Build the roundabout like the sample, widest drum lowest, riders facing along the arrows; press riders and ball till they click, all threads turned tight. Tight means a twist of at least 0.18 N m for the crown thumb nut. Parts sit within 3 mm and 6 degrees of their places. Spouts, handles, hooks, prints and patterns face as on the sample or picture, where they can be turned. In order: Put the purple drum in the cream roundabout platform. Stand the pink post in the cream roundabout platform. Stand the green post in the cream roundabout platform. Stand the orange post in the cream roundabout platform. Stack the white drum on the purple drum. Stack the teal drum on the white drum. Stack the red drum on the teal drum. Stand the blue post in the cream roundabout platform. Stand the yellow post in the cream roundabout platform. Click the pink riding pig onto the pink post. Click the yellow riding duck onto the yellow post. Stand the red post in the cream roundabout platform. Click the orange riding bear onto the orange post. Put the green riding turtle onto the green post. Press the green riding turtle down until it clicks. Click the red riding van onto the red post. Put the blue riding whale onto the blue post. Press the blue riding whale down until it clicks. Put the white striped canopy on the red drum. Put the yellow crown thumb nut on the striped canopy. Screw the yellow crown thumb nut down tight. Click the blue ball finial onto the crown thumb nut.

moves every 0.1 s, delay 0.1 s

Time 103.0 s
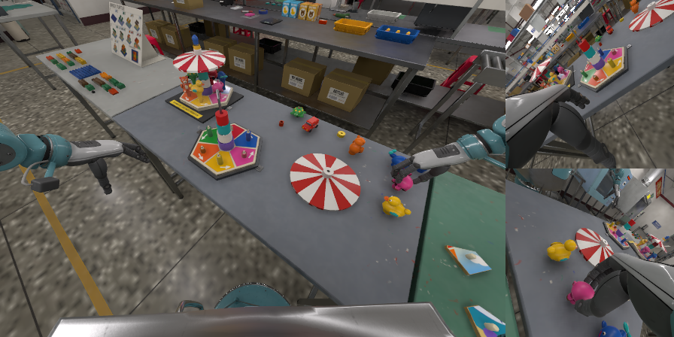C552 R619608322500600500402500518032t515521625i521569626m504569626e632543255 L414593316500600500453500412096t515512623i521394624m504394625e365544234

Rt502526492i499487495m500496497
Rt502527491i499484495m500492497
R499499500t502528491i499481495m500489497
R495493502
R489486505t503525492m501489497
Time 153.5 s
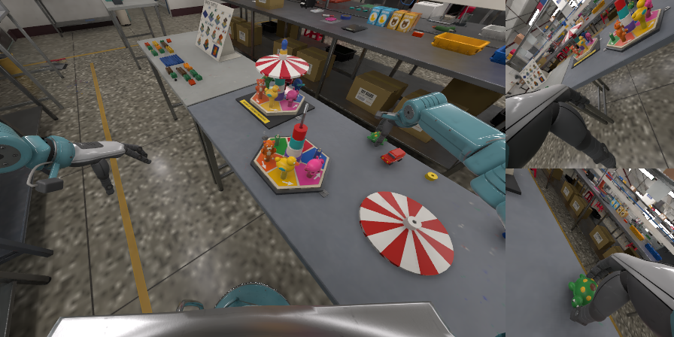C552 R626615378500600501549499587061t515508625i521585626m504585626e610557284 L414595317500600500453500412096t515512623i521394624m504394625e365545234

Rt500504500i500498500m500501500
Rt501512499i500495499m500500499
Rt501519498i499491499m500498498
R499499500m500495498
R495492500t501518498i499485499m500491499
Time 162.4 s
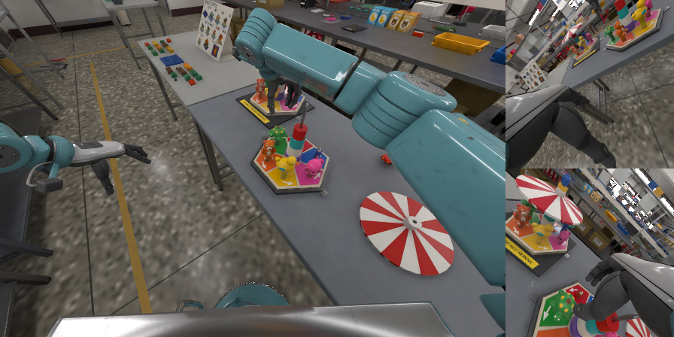C552 R522574369500600502583499556049t515515624i521579625m504579625e555538306 L414594317500600500453500412096t515512623i521394624m504394625e365545234

R500500500
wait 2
B506504500
B517512499
B530520499
B540526499
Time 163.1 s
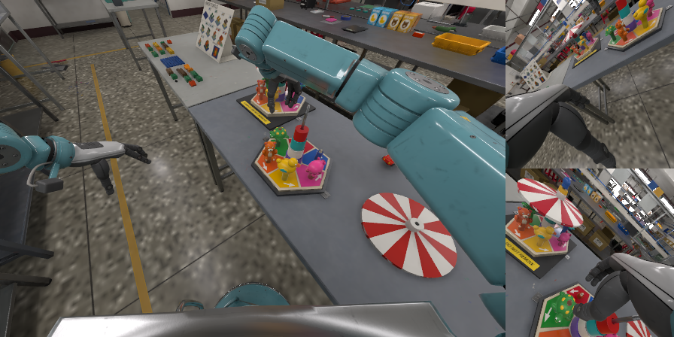C552 R521574369500600502583499556049t515515624i521579625m504579625e554537307 L414594317500600500453500412096t515512623i521394624m504394625e364545235

B545530499
B546531499
B542529499
B535523499
B524516499
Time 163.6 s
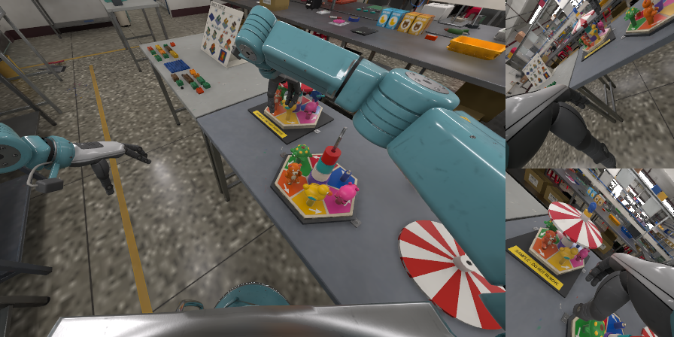C552 R522574368500600502583499556049t515515624i521579625m504579625e555537305 L414595317500600500453500412096t515512623i521394624m504394625e365545233

B511508500
hold
hold
hold
hold
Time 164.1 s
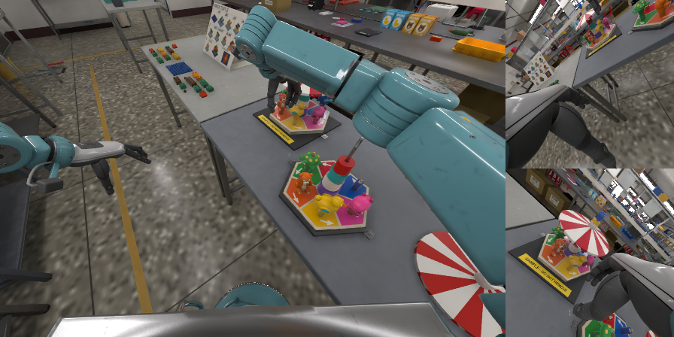C552 R522574369500600502583499556049t515515624i521579625m504579625e555537306 L414594317500600500453500412096t515512623i521394624m504394625e365545234

hold
R500500500
hold
hold
hold
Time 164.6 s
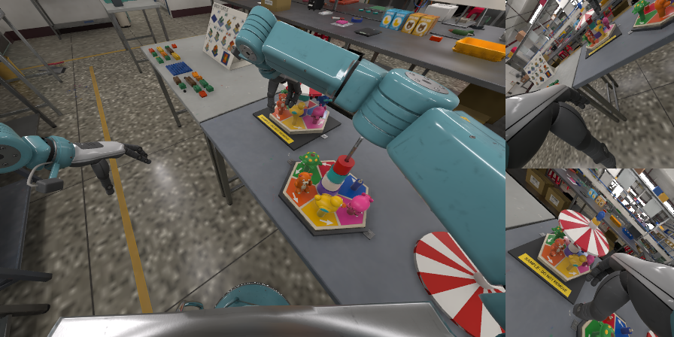C552 R522574369500600502583499556049t515515624i521579625m504579625e555537306 L414595317500600500453500412096t515512623i521394624m504394625e365545234

hold
R506493498500502500500t500497500i500504500m500503500
R514488495500505500500t500492500i500509500m500508500e513487500
R526491490500510500500e524483500
R537498486500514500500e532484499
R545504484499517500500m500502500e537485496
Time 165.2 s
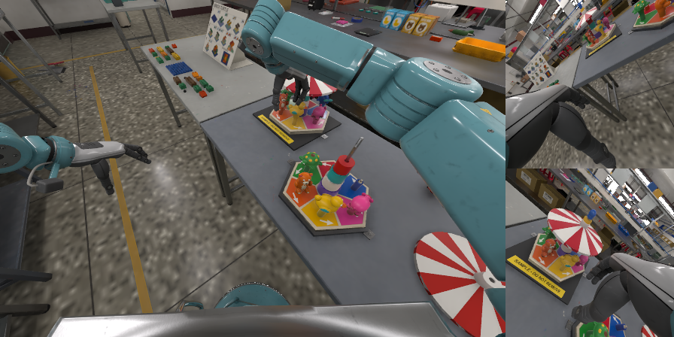C552 R528571366500600502587498549062t515509624i521586626m504585625e560533306 L414595317500600500453500412096t515512623i521394624m504394625e365545234

R548507482499518500500e538487494
R549510481499519500500e537488492
R550512481499519500500e535485490
R550511481499519500500e534484487
R549511481500519500500e530485487
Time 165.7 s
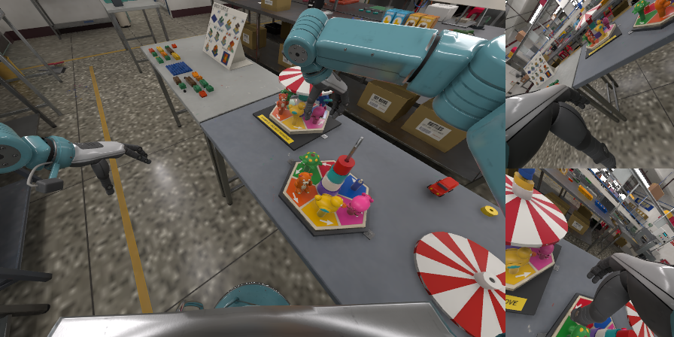C552 R553575357501600501598499518065t515507624i521587625m504587625e581525302 L414595317501600500453500412096t515512623i521394624m504394625e365545234

R549511482500519500500e527485486
R549511482499519500500e526488485
R549511481499519500500e527494484
R549511481499519500500e528502484
R550511482500519500500e529508483
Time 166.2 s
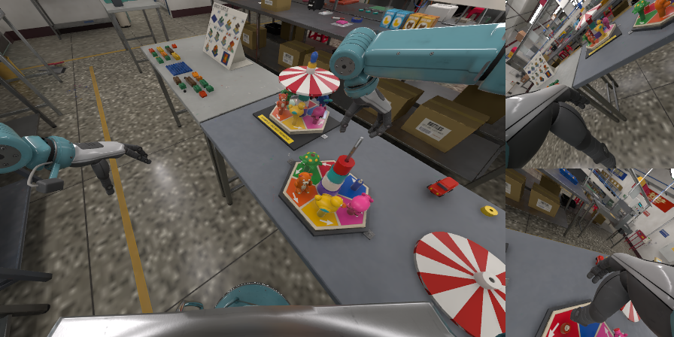C552 R580581346501600501598499482065t515507624i521587625m504587625e597519294 L414595317500600500453500412096t515512623i521394624m504394625e365545234

R550511482500519500500e527509483
R549511481500519500500e525508482
R549512481499519500500e522509483
R549512482499519500500e520509483
R549511481500519500500e519510483
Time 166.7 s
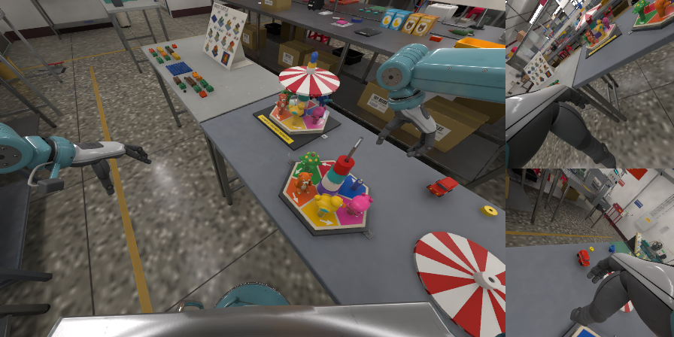C552 R607588336500600500585500448065t515507624i521587625m504587625e611524285 L414595317500600500453500412096t515512623i521394624m504394625e365545234

R549510481500519500500e517509483
R549511481500518500500e513507487
R549513482500518500500
R548514483500519499500
R543516484500517499500
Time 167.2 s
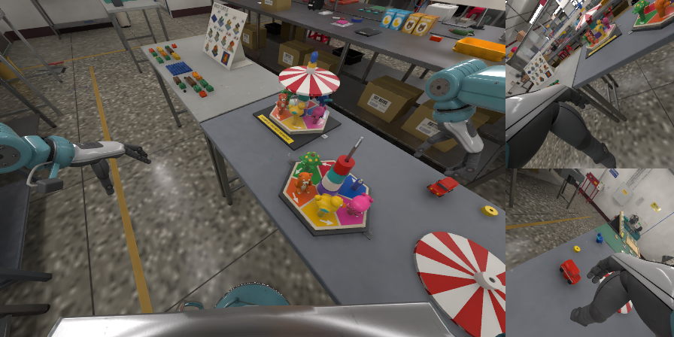C552 R634594326500600500562500422065t515507624i521587625m504587625e619528277 L414595317500600500453500412096t515512623i521394624m504394625e365545234

R535518486500515500500
R523518491500511500500
R512515496500507499500
R504509499500504499500
hold
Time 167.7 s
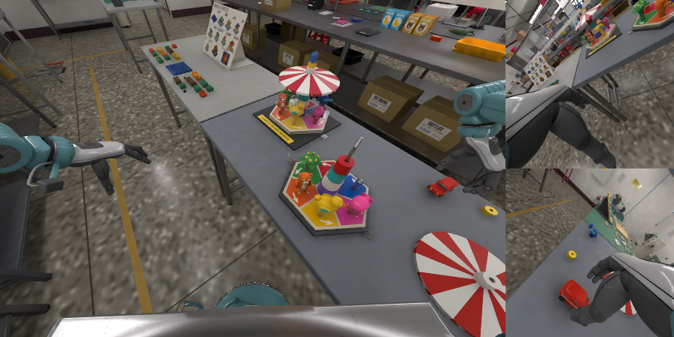C552 R650603320500600500541500409065t515507624i521587625m504587625e619535277 L414595317500600500453500412096t515512623i521394624m504394625e365545234

R500500500
hold
R500502500t500504500i500498500m500497500
R499513499500499500500t500509500i500492500m500492500
R499524498t500513500i500488500m500488500
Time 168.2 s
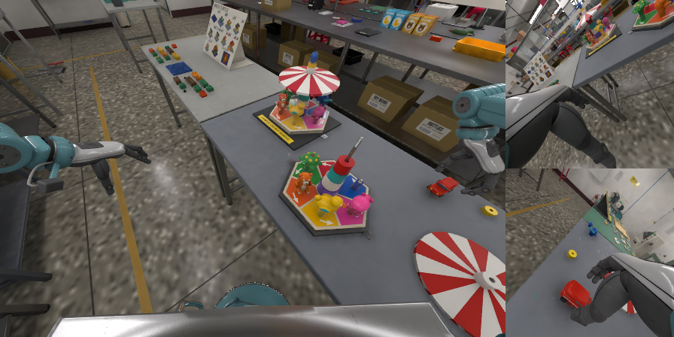C552 R650605320500600500540500408062t515509624i521586625m504586625e619536278 L414595317500600500453500412096t515512623i521394624m504394625e365545234

R499524498500499500500t500512500i500488500m500488500
R500516499t500510500i500488500m500488500
R500508500t500509500i500488500m500488500
Rt500498500i500496500m500500499
Rt501510498i500495498m500498498
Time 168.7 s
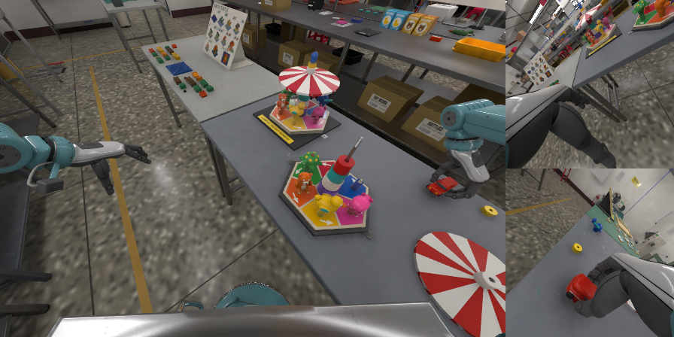C552 R650613319500600500541499409036t515520625i521571626m504571626e618540279 L414595317500600500453500412096t515512623i521394624m504394625e365545234

Rt502522494i500489496m500495497
Rt503529491i500484495m500492497
Rt503527492
R500500499t502528492i499481495m501489497
R499492500500498500500
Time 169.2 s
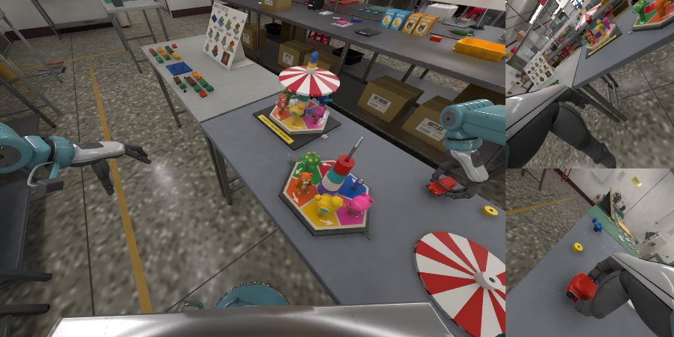C552 R650613319500600500541500409034t515522624i521571625m504571625e618540279 L414595317500600500453500412096t515512623i521394624m504394625e365545234

R496482502500496500500
R487475506500492500500
R478474510500488500500
R466479516500485501500
R458486520500484501500
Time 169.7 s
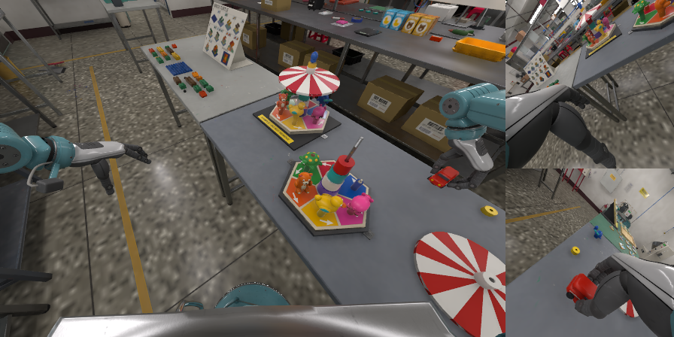C552 R643603323500600500554500416034t515522624i521571625m505571625e621535276 L414595317500600500453500412096t515512623i521394624m504394625e365545234

R454492522500483500500e489491513
R453497522500482500500e486492516
R452499522500482500500e483494518
R452500521500483500500e481496519
R451500518500483501500
